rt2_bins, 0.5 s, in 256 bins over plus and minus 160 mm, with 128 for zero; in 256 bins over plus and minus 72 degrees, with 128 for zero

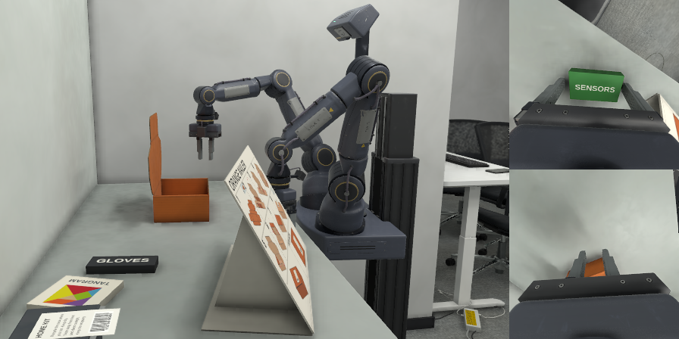R 501 -136 147, 0 0 -100, -95 32 0, 30. L 291 329 14, 0 0 -100, -50 87 0, 110. Base. Camera 453 1565 422, -8 -98 -19, -100 8 1

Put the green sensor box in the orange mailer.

0 128 128 128 128 128 128 185 128 128 130 128 128 128 56 128 128 128
